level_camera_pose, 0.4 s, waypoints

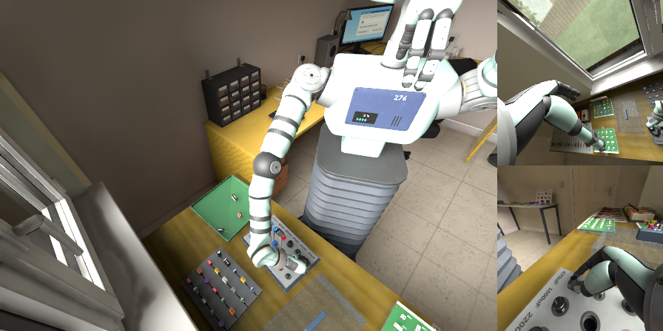R 168 842 349, 52 71 48, 67 0 -74, 3, tips 13 27 104, 13 48 106, 5 37 57. L 217 135 328, 0 100 0, 30 0 95, 81, tips 13 10 103, 18 -89 104, 3 -90 105. Base. Camera 875, -3 70 71, 100 5 0
R542711337552571548567500426003t500500500i500500500m500500500 L554534332500600500530500595081t500500500i500500500m500500500 B500500500

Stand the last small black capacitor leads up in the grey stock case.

R542711337552571548567500426000t500506498i501496499 B500499500
